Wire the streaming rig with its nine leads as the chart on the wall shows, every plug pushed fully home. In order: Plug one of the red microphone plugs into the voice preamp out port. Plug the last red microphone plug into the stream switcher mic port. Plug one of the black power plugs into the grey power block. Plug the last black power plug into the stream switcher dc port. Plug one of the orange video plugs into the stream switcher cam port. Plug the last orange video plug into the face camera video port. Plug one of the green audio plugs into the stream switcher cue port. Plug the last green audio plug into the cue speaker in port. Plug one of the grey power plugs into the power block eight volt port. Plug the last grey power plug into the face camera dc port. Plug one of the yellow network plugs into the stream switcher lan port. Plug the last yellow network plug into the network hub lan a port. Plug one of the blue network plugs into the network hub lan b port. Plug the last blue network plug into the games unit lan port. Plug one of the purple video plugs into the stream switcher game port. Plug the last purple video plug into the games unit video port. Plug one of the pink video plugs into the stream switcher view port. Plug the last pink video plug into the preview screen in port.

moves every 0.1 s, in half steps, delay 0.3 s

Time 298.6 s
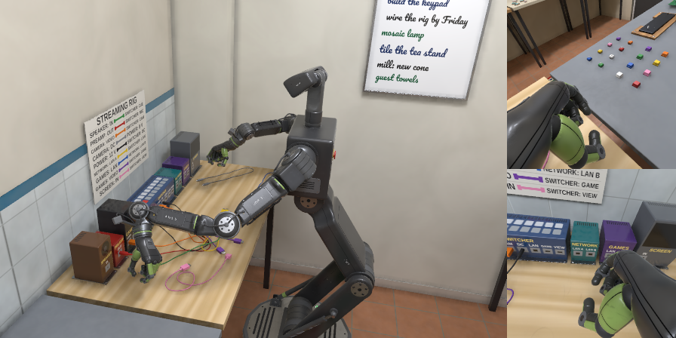C525 R466716724476588458413500550011t517528606i517565608m507543574r490540566l479539559e561680778 L420734532471589464422499562014t517474606i517433608m506456574r490460566l478461560e490699566

hold
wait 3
L501498502
hold
hold
hold
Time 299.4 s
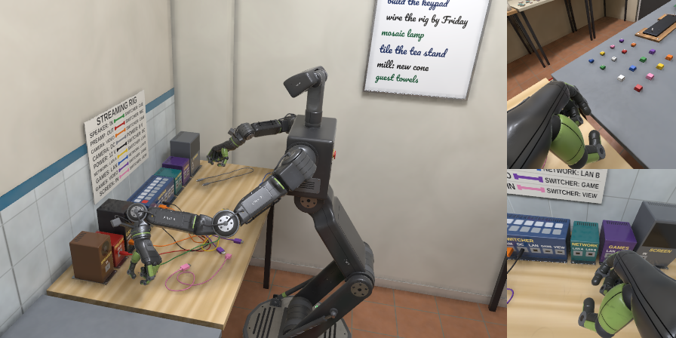C525 R466716724476588458413500550011t517528606i517565608m507543574r490540566l479539559e561680778 L421734530472589463420500560014t517474606i517433608m506456574r490460566l478461560e489698566

B499498495
B495492482
B490484464
L507492506500500502500 B486477448
L508490508 B483473440
B483473440
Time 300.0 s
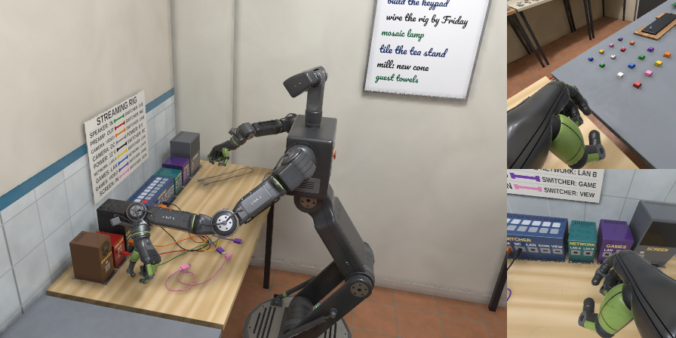C525 R468716726475588459414500552011t517528606i517565608m507543574r490540566l479539559e565681779 L419734534472589464422500562014t517474606i517433608m506456574r490460566l478461560e488698569

B485477448
B490484463
B495492482
hold
hold
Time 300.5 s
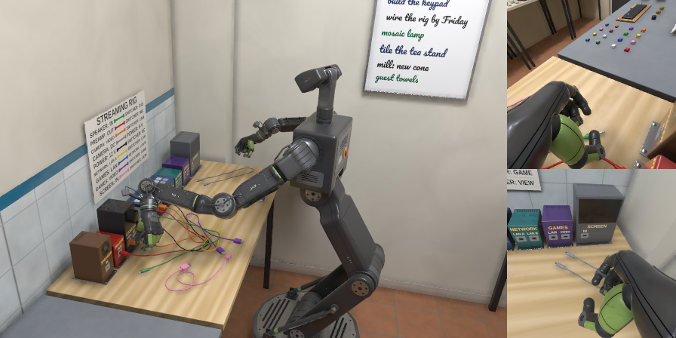C525 R499716757467587464427500568011t517528606i517565608m507543574r490540566l479539559e603680788 L412733579464588470436500577014t517474606i517433608m506456574r490460566l478461560e486698597

hold
hold
hold
hold
hold
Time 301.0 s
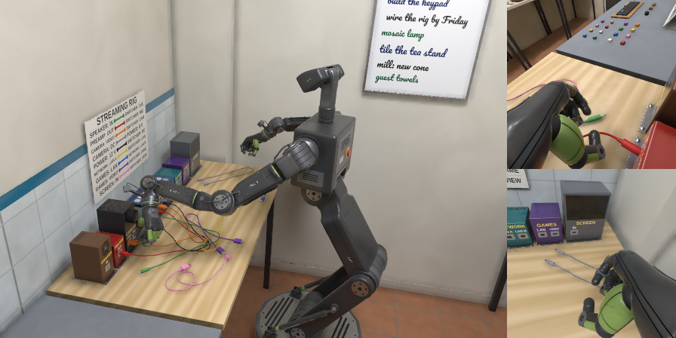C525 R503716760466588466429500570011t517528606i517565608m507543574r490540566l479539559e609681789 L410734585464589472438500579014t517474606i517433608m506456574r490460566l478461560e486698602

hold
hold
L506512491t500499500i500501500
L512526484t500497499i500503499r500500499l500500499
L515536479t500499500i500501500
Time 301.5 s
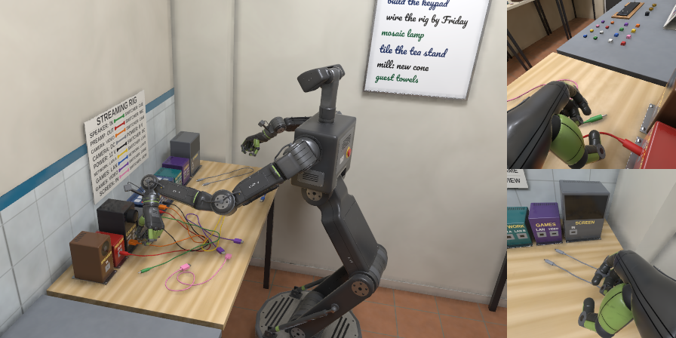C525 R504716760466588466429500570011t517528606i517565608m507543574r490540566l479539559e609681789 L411734585463589471438500579014t517474606i517433608m506456574r490460566l478461560e486698602

L516540477500502500500
L516544475l501500500
L516544475r500500501
L516544477
L515542479500502502500
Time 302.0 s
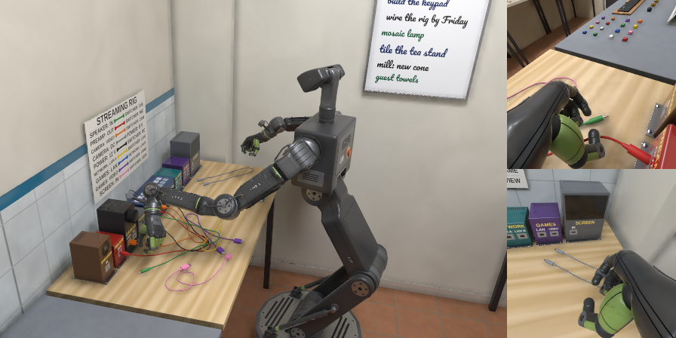C525 R504716760466588466429500570011t517528606i517565608m507543574r490540566l479539559e609680789 L413741581463589472439500579012t517472606i517434608m506456574r490460566l478461559e489702599

L512538484
L509534490
L505530495
L505526497t500499500
L504514499t499499500
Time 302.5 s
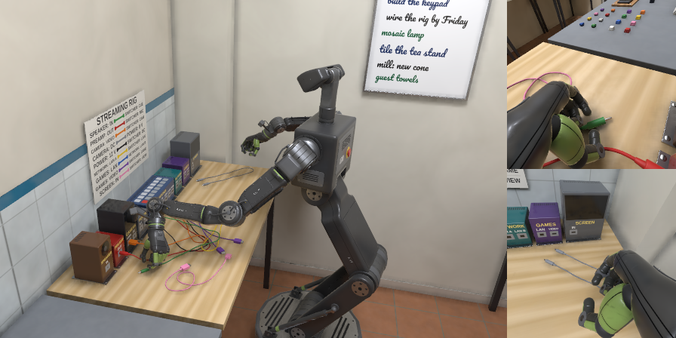C525 R504716760466588466429500570011t517528606i517565608m507543574r490540566l479539559e609681789 L416753575462588472440500580013t517473606i517434608m506456574r490460566l479461559e493706596

hold
hold
L502508500t498494500i500504501
L502510500
Li500504501
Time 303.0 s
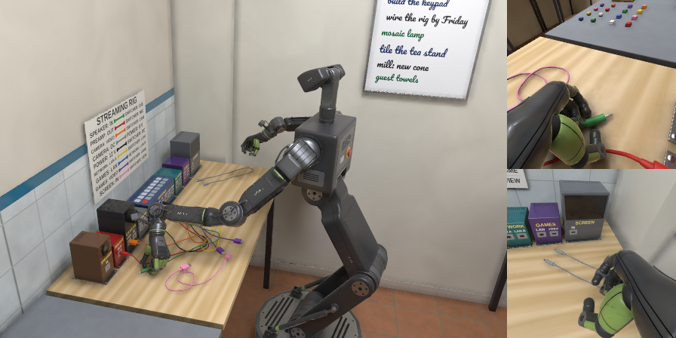C525 R504716761466588466429500570011t517528606i517565608m507543574r490540566l479539559e609681789 L417757575462588472440499580013t519473607i518434607m506456574r490460566l479461559e494707597

Lt498496499i500505500
hold
Li500504500
L504510499t498502500i500504501
hold
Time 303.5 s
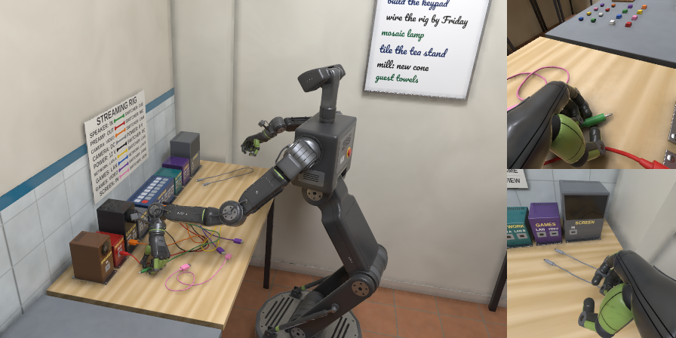C525 R504716761466588466429500570011t517528606i517565608m507543574r490540566l479539559e609681789 L416757575462588472439499580007t519469607i518439607m506456574r490460566l479461559e493707597

Li500504501
Li500504501
Li500504501
Li500504501
Li500504501
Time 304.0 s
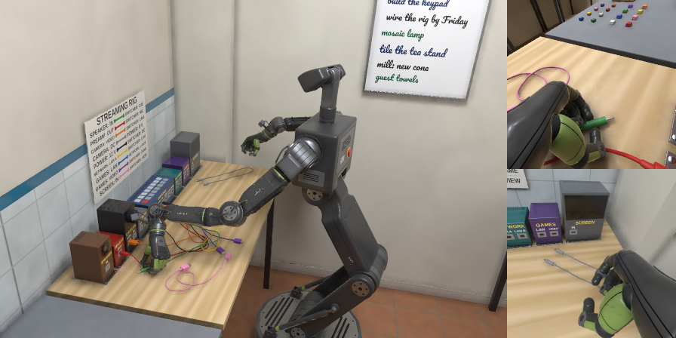C525 R504716760466588466429500570011t517528606i517565608m507543574r490540566l479539559e609681789 L417758575462588472439499580006t519471607i519444607m506456574r490460566l479461559e493707597

Lt498496498i500502499r500500499
Lt499488495i502508495m500500498r500500497l500500498
L502510500t500481491i503513490m500500497
Lt500481491i503515490m500500497r500500497l501500497
Lt500482490i504517489m500500497r500500497
Lt500482490m500500497r500500497l501499497
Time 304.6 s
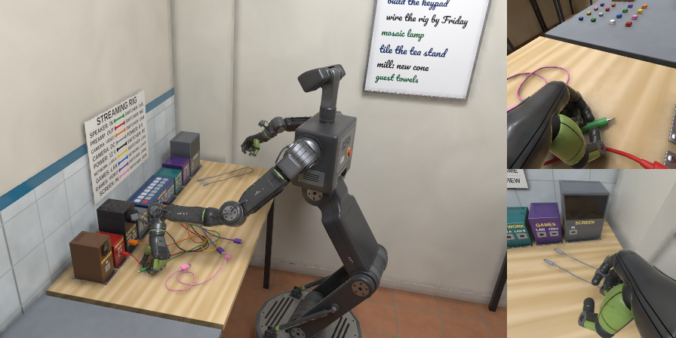C525 R504716761466588466429500570011t517528606i517565608m507543574r490540566l479539559e609681789 L416758575462588472440499580002t520469606i519448607m506456574r490460565l479461559e493707597

L505506497t500482489i504518488m500500497r500500497
L505496497
L505482497t500481489m500500497r500499497l500500498
L502470499
L500464498t500485491i503516489m500500497r500499497l500500498
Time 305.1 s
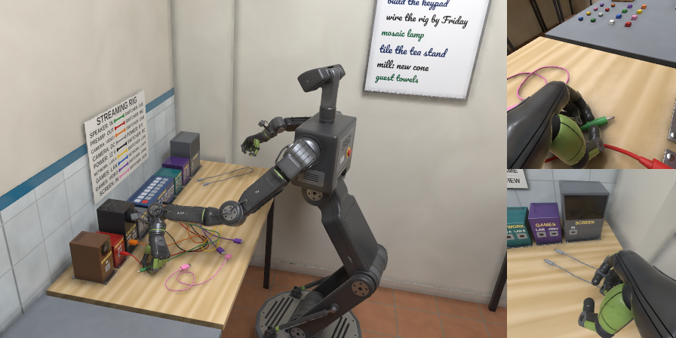C525 R504716761466588466429500570011t517528606i517565608m507543574r490540566l479539559e609681789 L416757575462588472440499580001t520467607i519447608m506456569r490460561l479460555e493707597

L502468500t500489494i503513493m500500497l500499498
L502476500t500491495i502511494r499499498
Lm500499498
Lr499498499l500499499
hold
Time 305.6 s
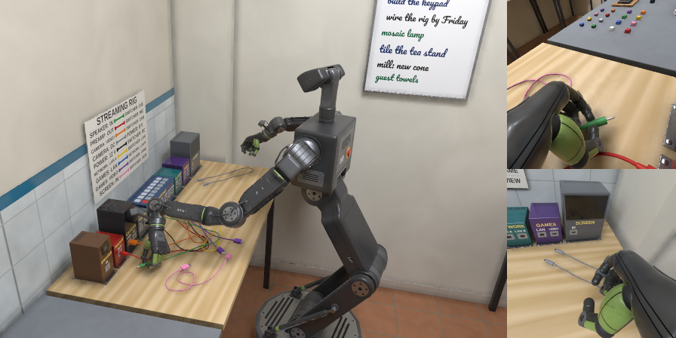C525 R504716760466588466429500570011t517528606i517565608m507543574r490540566l479539559e609680789 L417751575462588472440500580000t519466607i519446609m507456564r490459557l479460552e494707595

hold
L502480499
L500464498500502500500
L498462491500512500500e502490472
L493470484500524498500
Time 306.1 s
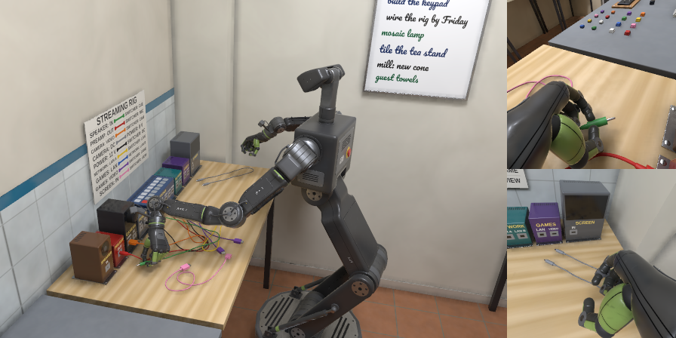C525 R503716760466588466429500570011t517528606i517565608m507543574r490540566l479539559e609681789 L417750575462588472440500580001t519467607i520446609m507455563r490457556l478458550e494706595

L491480477500532498500
L489486475503534497500
L489488475503536497500
L489490475500536498500
L489492477500536498500
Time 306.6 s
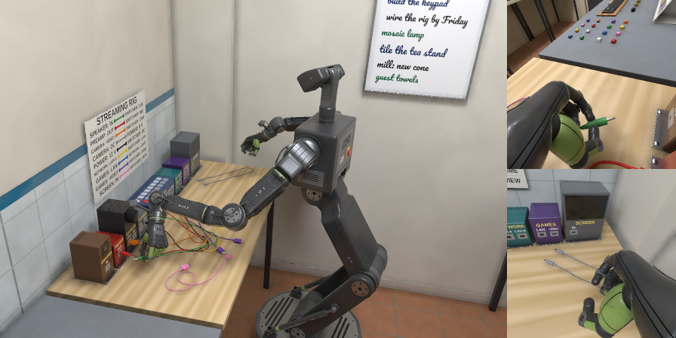C525 R504716760466588466429500570011t517528606i517565608m507543574r490540566l479539559e609680789 L415743572460589478452500588001t519467607i520446609m507455563r490457556l478458550e496705587

L489492477500536498500
L489494475500536498500
L489496475500536498500
L487496476500536498500
L485500478500536498500t500490494i501512492
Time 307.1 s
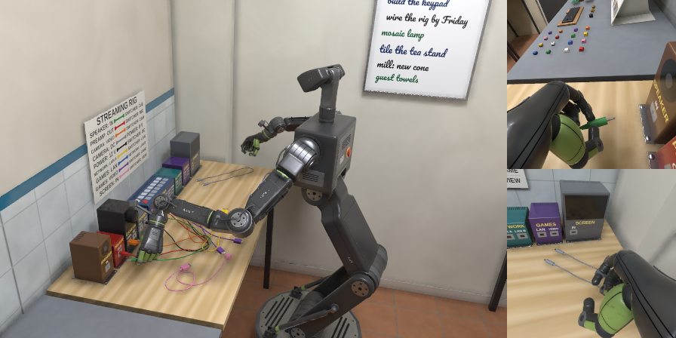C525 R504716760466588466429500570011t517528606i517565608m507543574r490540566l479539559e609680789 L411741566458590493484500599001t519467607i520446609m507455563r490457556l478458550e502703575

L477510482500530498500
L472520489500522500500
L469524499500512500500t501488493i501514491
L476522507t501486491i500515489
L487510505t502484490i502517488
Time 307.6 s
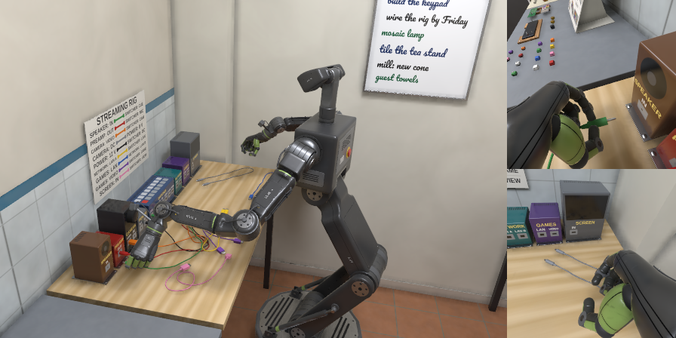C525 R504716760466588466429500570011t517528606i517565608m507543574r490540566l479539559e609681789 L407742561460591506516500599001t519467607i521446609m507455563r490457556l478458550e506699567

Lt501485491i503516490
Lt501490494i502512493
Lt501491495i502511494
hold
hold
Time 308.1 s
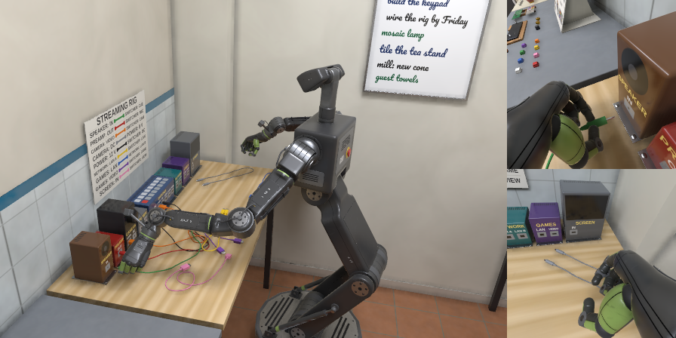C525 R503716760466588466429500570011t517528606i517565608m507543574r490540566l479539559e609680789 L401747561461592509521500598001t518467607i519447609m507455563r490457556l478458550e502700572

L492500500
L484500500498498500500
L482500500498496500500
L484500500
L485498503500498500500
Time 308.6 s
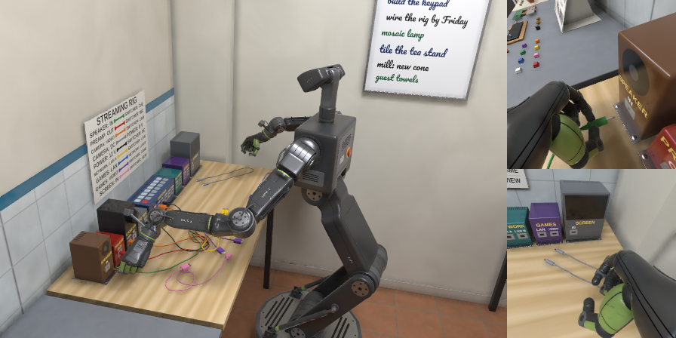C525 R503716760466588466429500570011t517528606i517565608m507543574r490540566l479539559e609681789 L401747561461592508521500598001t519467607i519446609m507455562r490457556l478458550e502700572

L487496503
L489496504
L491496504500500500500
L495494503
L497494503
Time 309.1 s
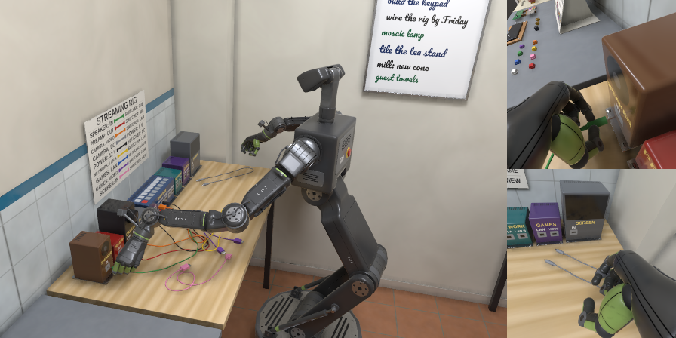C525 R503716760466588466429500570011t517528606i517565608m507543574r490540566l479539559e609680789 L396748561461592507519500598001t519467607i519446609m507455562r490457556l478458550e496699578

L500498502
L500502500
L498500500i502511493
L498496501
Lt500490494i502512492
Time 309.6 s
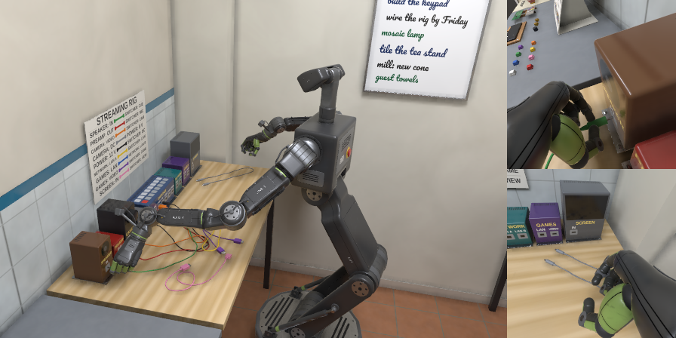C525 R503716760466588466429500570011t517528606i517565608m507543574r490540566l479539559e609680789 L394747561461592507518500598001t519467607i519446609m507455562r490457556l478458550e494698580

L500496502t501488493i503513491
Lt501486492i503515490
Lt501484491i503517488
Lt502480488i504520485l500500501
L498498501t503478485i505522482
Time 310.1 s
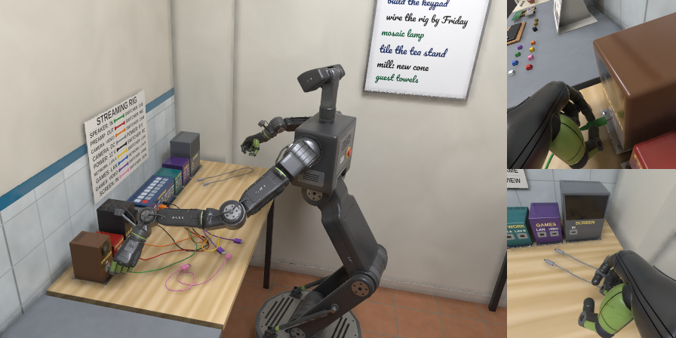C525 R504716760466588466429500570011t517528606i517565608m507543574r490540566l479539559e609681789 L393748561461592507518501598001t518467607i519446609m507455562r490457556l478458550e494698581

L495498503
L493496504500498500500
L491496504
L489496504500496500500
L487496505
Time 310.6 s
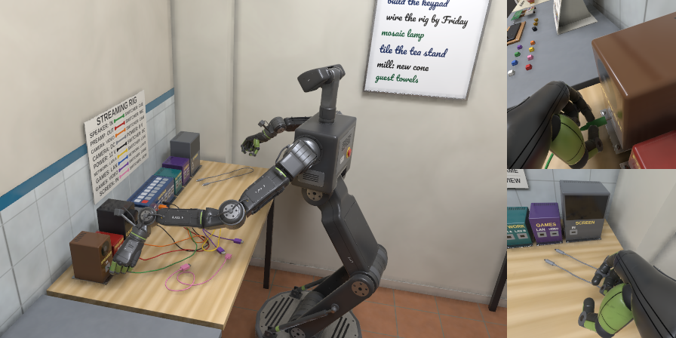C525 R504716760466588466429500570011t517528606i517565608m507543574r490540566l479539559e609681789 L393748561461592507518500598001t518466607i519446609m507455562r490457556l478458551e493698581

L485496505500496500500
L485498505
L482498506500498502500
L482498506500496502500
hold
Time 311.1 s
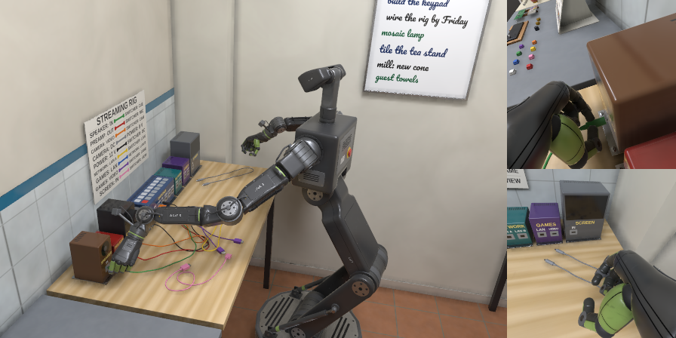C525 R504716760466588466429500570011t517528606i517565608m507543574r490540566l479539559e609681789 L392748562462592505515501599000t517466607i519446609m507455562r489457556l478458551e490696585

L487498505501500502500
L489498504504502511500
L491498502504502519500
L494498501503502523500
L496498501505504524500
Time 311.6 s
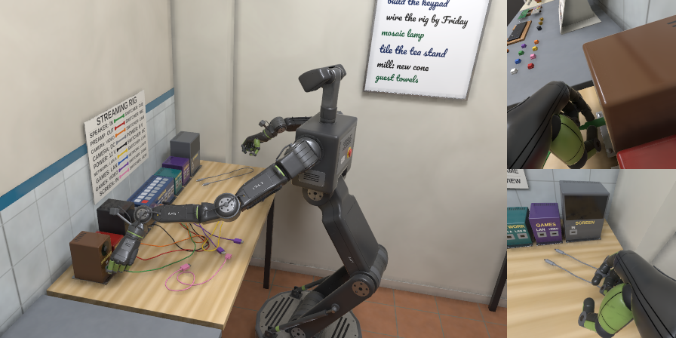C525 R504716760466587466429500570011t517528606i517565608m507543574r490540566l479539559e609681789 L390748562461592504513501599000t516466607i519446609m507455562r489457556l478458551e488695587

L495498503503502515500e517506479
hold
L493496503501500502500
hold
R498500500t500498500i500502500 Lt503483489i504518487
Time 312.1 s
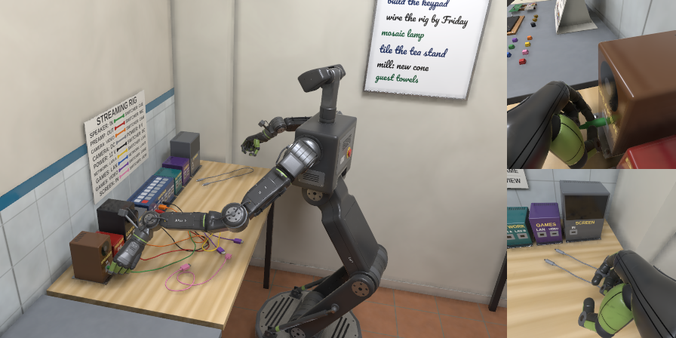C525 R504716760466588466429500570011t517528606i517565608m507543574r490540566l479539559e609681789 L390748562447584507515501599000t516466607i519446609m507455562r489457556l478458551e496700580

R487506495 Lt501494497i501507496
R469514491500502500500 L495494503t500501500i500499500
R450524484500504500500 L500480502t500504500i499497500
R435532481500506500500 L506466501500502500500t501506500i500496500
R427540477500506498500 L520454513500508500500t501509501i499488498m500501505r500502504l501502503
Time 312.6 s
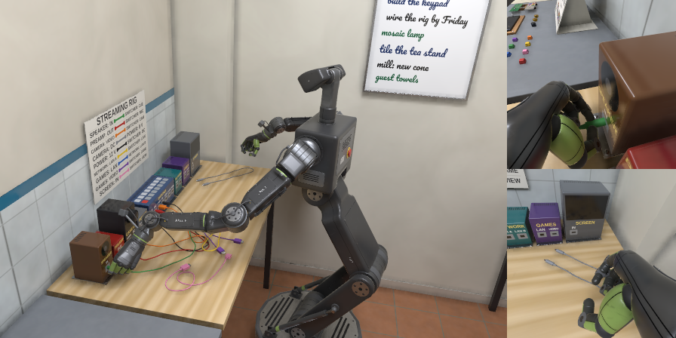C525 R503716760466588466429500570013t517527606i517567608m507543574r490540566l479539559e608682788 L390747562446584508515501599000t516466607i519446609m507455562r489457556l478458551e496700579

R424542474502506500500 L534450530500516500500t501502500i499491499m500501506r500501504l500501503
R426544475502506500500 L546454550500524498500i499495499m500500506r500502507l501502505
R425550477502506500500 L552460568500530498500m500500506
R425552478502506500500 L552466578499534498500t500499499m500500505r500500503l501500502
R427556479500506500500e430526455 L553468582499538498500m500501504r500500502l500500502e532484458
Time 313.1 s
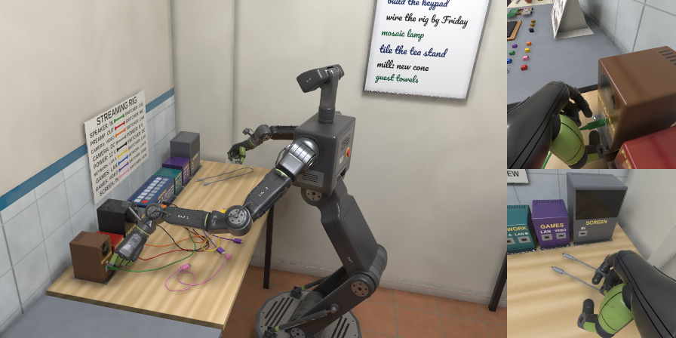C525 R485726755465588467432500573014t518527606i517567608m507543574r490540566l479539559e589694783 L393739566446584511521501598013t517474608i518435608m507456567r490459559l478460553e500699573

R433552480500506500500e438518457 L552468584500538498500r500500502e528478459
R442546483 L554466584500538500500l500500502
R458532488501504502500 L555466583500538500500r500500502
R473522494 L556468585500538498500l501500501
R488510497 L555468583499538498500
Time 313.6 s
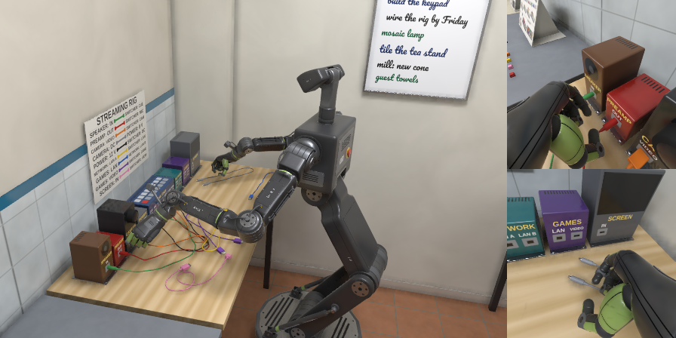C525 R465740749465588469436501577014t518527606i517567608m507543574r490540566l479539559e571702771 L406731586453585526550501587011t517471606i517435608m507457574r490460564l478461558e510696561

L553472582499538498500e503478486
L552474584500538500500e498480491
L552478584500538500500e497488495
L553482582499538498500e494494501
L551484582499536498500e490500506
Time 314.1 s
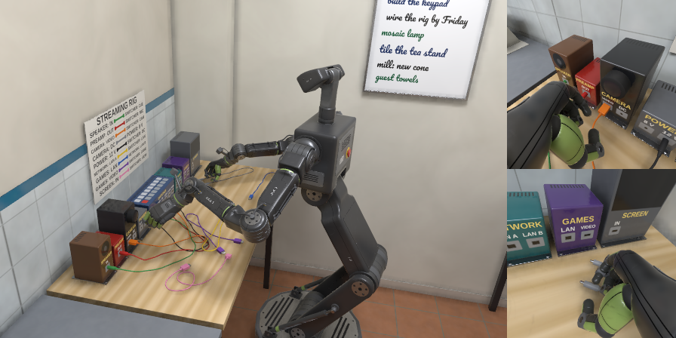C525 R457746747464588470437500578014t518527606i517567608m507543574r490540566l479539559e565704765 L420723609466586539576501565011t517471606i517435608m507457574r490460566l479461559e514691555

L552488584500536500500e489504510
L554488584500538500500
R502498500 L553488582498538500500
L553488582498536500500
L552488584500536500500
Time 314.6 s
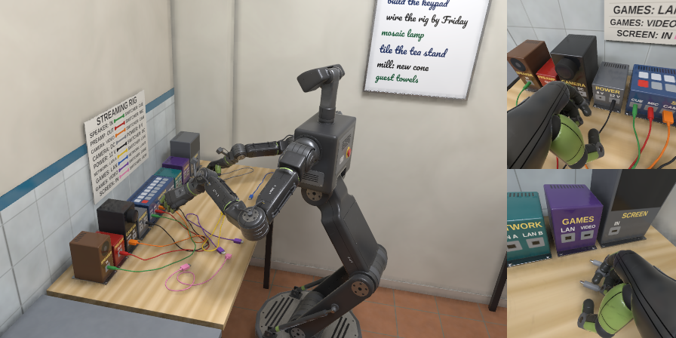C525 R457746747463588470437500578014t518527606i517567608m507543574r490540566l479539559e565704765 L434719631481586547593501536011t517471606i517435608m507457574r490460566l479461559e512690556

L550488584500536500500
L548488577498534500500
L544488568498532500500
L535492553500524500500
L524494536500516500500
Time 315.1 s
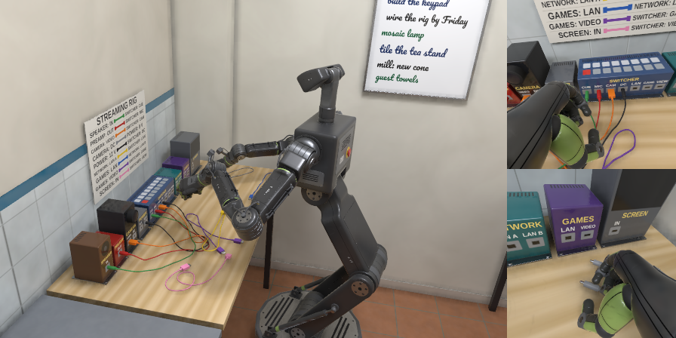C525 R457746747463588470437500578014t518527606i517567608m507543574r490540566l479539559e565704765 L448717654498587549600501503011t517471606i517435608m507457574r490460566l479461559e507695563

L514496518
hold
hold
hold
hold
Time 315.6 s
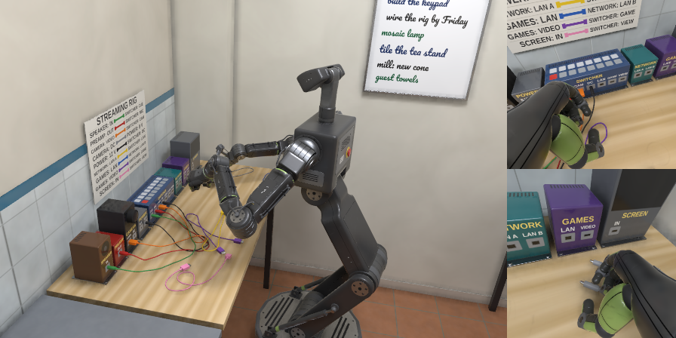C525 R457746747463588470437500578014t518527606i517567608m507543574r490540566l479539559e565704765 L456715666507588548599500484011t517471606i517435608m507457574r490460566l479461559e502699570

hold
R503498503
hold
R503498503
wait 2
R493510511500504500500t500501500i500499500
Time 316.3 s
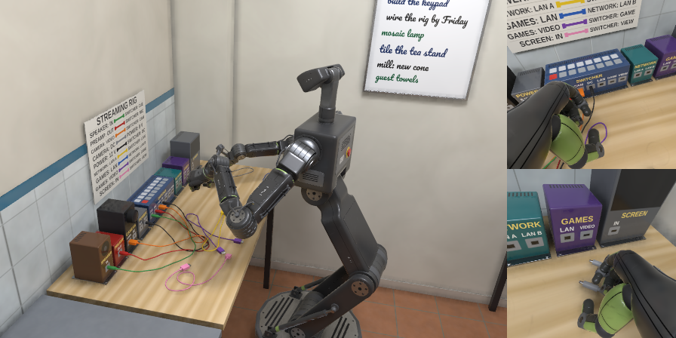C525 R458746747463588470437500578014t518527606i517567608m507543574r490540566l479539559e565704765 L456715666507587548599500484011t517471606i517435608m507457574r490460566l479461559e502699570

R485522521500506500500t500504499i500496499m500500499r500500499l500500499
R482530523500506500500t500501500i500499500m499500500r499500500l500500501
R487534520
R495532511500502500500r500500501l500500501
R501526504
R504514501
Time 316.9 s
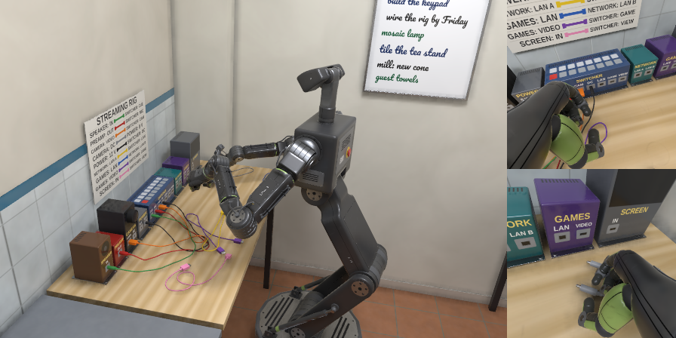C525 R455750751463588472440500580011t518529606i518565608m506543574r490540566l479539559e563704763 L456715666507587548599500484011t517471606i517435608m507457574r490460566l479461559e502699570

hold
hold
R502504500
R502506500
hold
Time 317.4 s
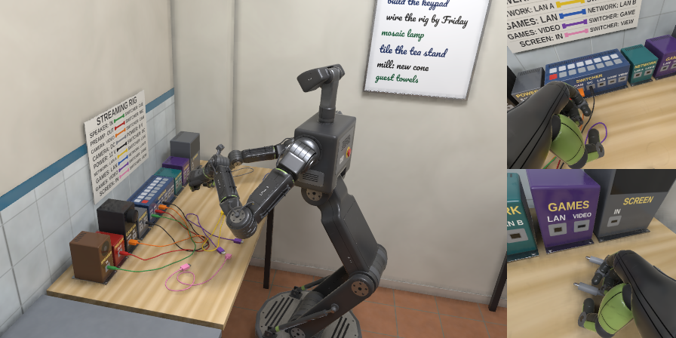C525 R454756752462588472440500580012t517528606i518566608m506543574r490540566l479539560e562706761 L456715666507587548599500484011t517471606i517435608m507457574r490460566l479461559e502699570

hold
hold
Rt500505500i500496501
R502502499
Ri500495500
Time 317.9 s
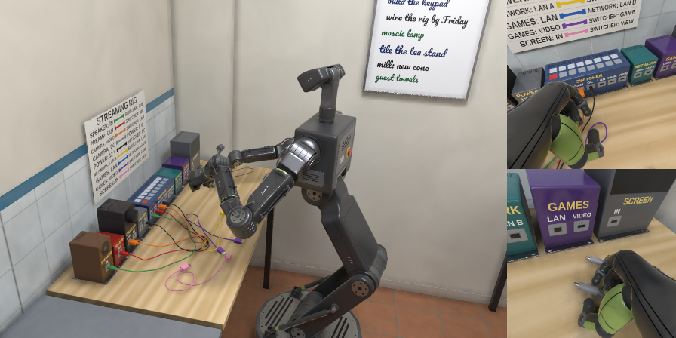C525 R454756752462588472440500580012t518528606i518566607m506543574r490540566l479539560e562706761 L456715666507587548599500484011t517471606i517435608m507457574r490460566l479461559e502699570

Rt500502500i501495500
Ri501495500
Rt500502500i501495500
Rt500502500i500495500
Ri499500500
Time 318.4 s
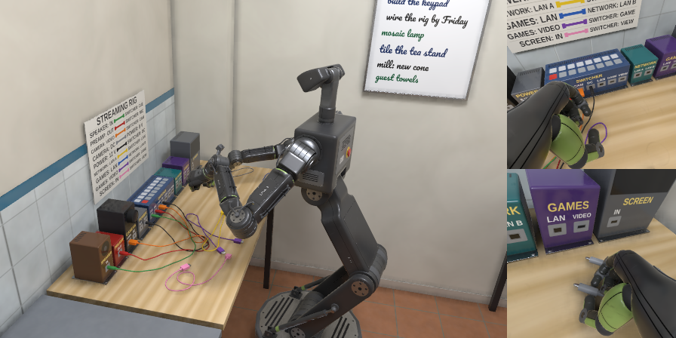C525 R453756752462588472440500580005t518533606i518561608m506543574r490540566l479539560e562706761 L456715666507587548599500484011t517471606i517435608m507457574r490460566l479461559e502699570

R504500501t500505497i500494497m500500499r500500498l500500499
R504486501t501513493i502488493m501500497r500500497l501500497
R504470499t502517490i504483490
R511458488500490502500t502513493i503487493m500500497r500500497l501501497
R524462477500478500500t501509496i502491496m500500497r500500497l501500497e518482531
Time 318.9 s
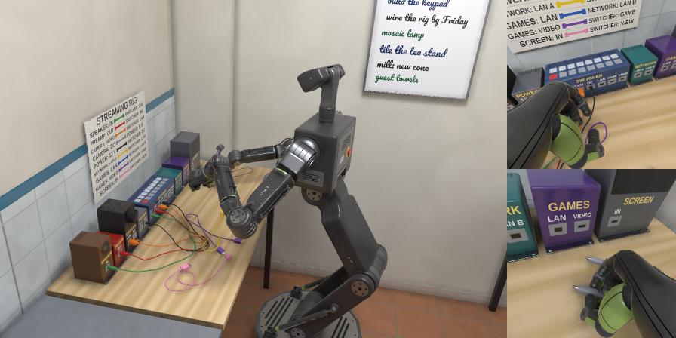C525 R454756752463588472440500580001t518535606i518558607m506543574r490540566l478539560e562706761 L456715666507587548599500484011t517471606i517435608m507457574r490460566l479461559e502699570

R534474469500470500500t500507496i501492496m500500497r500500497e525482535
R538482462500464500500t501508496i502491495m500500497r500500497l500500498
R541488458498462500500i502492496m500500497r500500497l500500498
R539488458498460500500t501510495i502491495m500500497l500500498
R539490458498460501500t501511493i502489493m500500497r500501498l500501498
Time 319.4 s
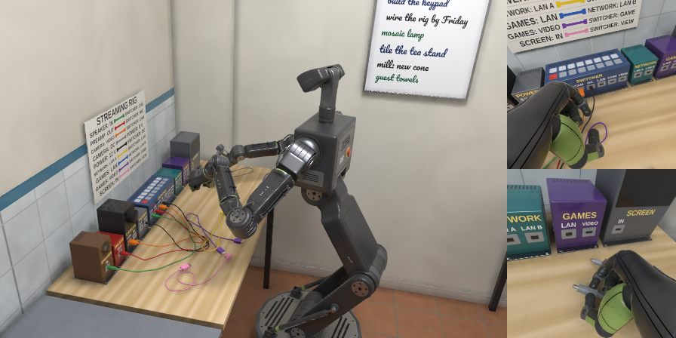C525 R458749748466588468430500572000t518535606i519556608m507543569r490540561l479539555e566703767 L456715666507587548599500484011t517471606i517435608m507457574r490460566l479461559e502699570

R541490458498462501500t501513492i502487492
R541490456498462500500t501515492i502486491m500501498r500501498l500501499
R541488458500460500500t501513493i503488492r499501499l500501499e507474522
R539492458500460500500t501515492i503486491m500501499r499501499e504474519
R539496458498462500500t502516490i503484489m500501499r499501499l500501499
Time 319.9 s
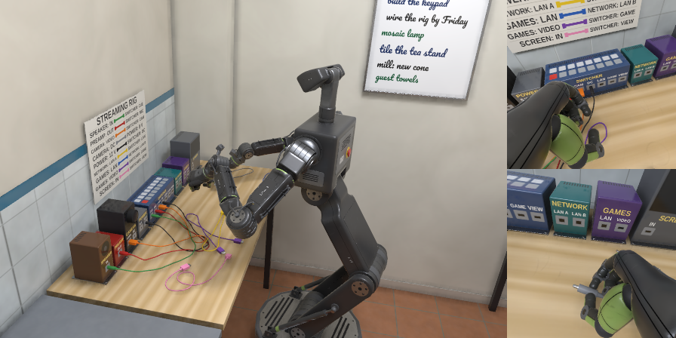C525 R469746736480588458410500543000t518535606i519556608m507543564r490541558l479540552e573700773 L456715666507587548599500484011t517471606i517435608m507457574r490460566l479461559e502699570

R541498458498462500500i503485490r500501499
R541500458498462500500r500502499
R539502456498460500500t501512493i502488492
R541504456500460500500t500510495i501490494
R541506456500460500500t500508496i501491495
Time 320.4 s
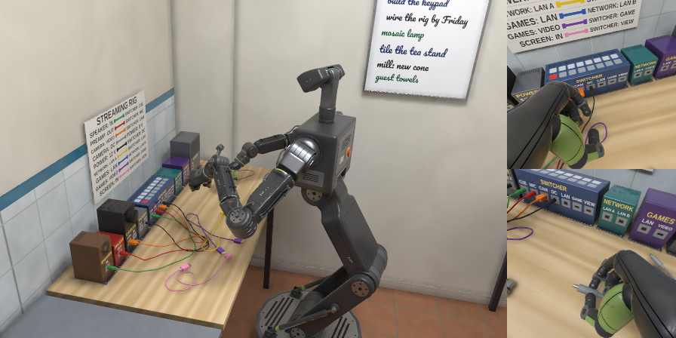C525 R479745724496588453400500509000t518536606i519556608m507545563r490542556l478542551e574694778 L456715666507587548599500484011t517471606i517435608m507457574r490460566l479461559e502699570

R541506456498462500500t500507496i501492495
R539504458498462501500
R539506456500462502500i502493496
R539510458500462500500
R535514463498466500500e482506488
